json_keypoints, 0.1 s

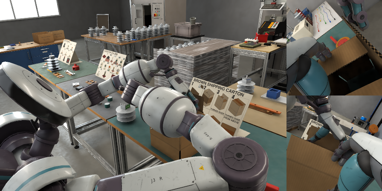R 664 -25 300, 33 17 -93, 94 -6 32, 76, tips 21 10 154, 34 106 154, 8 105 154. L 833 9 245, 5 -4 -100, -2 100 -4, 119, tips 23 24 145, 29 -140 147, 5 -141 148. Base. Camera 26 -706 796, 57 72 -41, 77 -64 -5
{"right": {"points": [624.7, -44.9, 411.5, 619.0, -22.1, 284.5, 709.3, -27.5, 315.4], "thumb": [21.4, 9.8, 153.6], "index": [33.9, 106.3, 154.5], "middle": [8.1, 105.4, 153.6]}, "left": {"points": [827.0, 13.4, 365.1, 831.8, 78.6, 242.8, 834.4, -60.3, 247.9], "thumb": [23.1, 24.5, 145.4], "index": [29.5, -139.8, 147.3], "middle": [5.2, -140.8, 148.4]}, "base": [0.0, 0.0, 0.000]}

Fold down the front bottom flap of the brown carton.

{"right": {"points": [647.1, -9.3, 384.2, 660.7, 8.3, 256.8, 745.8, 7.1, 302.3], "thumb": [20.9, 9.2, 153.6], "index": [33.8, 106.4, 154.5], "middle": [9.2, 106.6, 154.7]}, "left": {"points": [830.5, 13.9, 353.6, 833.5, 81.3, 232.5, 836.9, -57.6, 235.0], "thumb": [25.6, 20.2, 147.1], "index": [29.2, -139.9, 147.9], "middle": [5.8, -133.7, 151.1]}, "base": [0.0, -0.1, 0.000]}
